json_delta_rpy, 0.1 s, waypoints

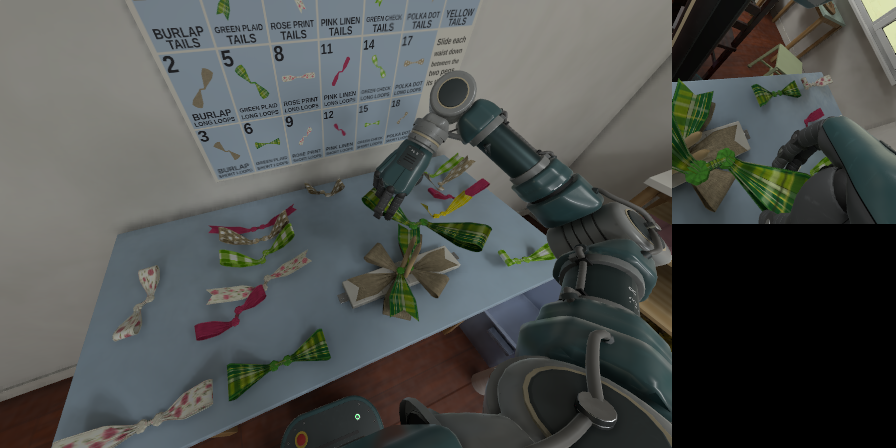R 432 -245 1055, 15 11 -98, -57 82 0, 40, tips 15 15 124, 23 67 125, 6 73 125, -10 42 56, -22 41 51. Base. Head -17 49. Camera 128 -28 1408, 63 -19 -75, -30 -96 0

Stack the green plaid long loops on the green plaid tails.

{"arm": {"position": {"x": -16.6, "y": 7.2, "z": -2.0}, "rotation": {"roll": -0.1, "pitch": -0.4, "yaw": -0.9}, "grip": 0.27, "thumb": {"thumb_x": 2.2, "thumb_y": 29.0, "thumb_z": -6.6}, "index": {"index_x": -1.8, "index_y": -15.3, "index_z": -4.9}, "middle": {"middle_x": -0.4, "middle_y": -14.3, "middle_z": -4.3}, "ring": {"ring_x": -0.2, "ring_y": 0.2, "ring_z": -0.3}, "little": {"little_x": 0.4, "little_y": 0.0, "little_z": -0.1}}, "base": {"forward": 0.1, "left": -0.9, "turn_left": 0.0}, "head": {"pan": -0.1, "tilt": 0.4}}
